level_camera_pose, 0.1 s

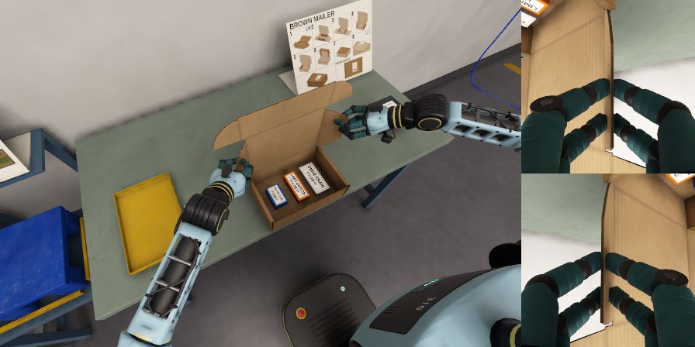R 228 544 484, -77 54 34, -40 0 -92, 0, tips 19 -9 130, 19 3 129, -19 6 131, -19 -7 130. L -73 544 335, 21 55 81, -97 0 24, 0, tips 18 8 130, 19 -4 130, -19 -6 130, -19 7 130. Base. Camera 1561, -3 87 50, 100 3 0
R557636371423554534460500408000t500500500i500500500m500500500r500500500 L482636334521555581403500524000t500500500i500500500m500500500r500500500 B500500500

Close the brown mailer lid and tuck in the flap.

R555636367431552550440497420000t500524485i500473480m500465474r500531478 L487636333502552585400503501000t500477486i500531477m500531477r500469478
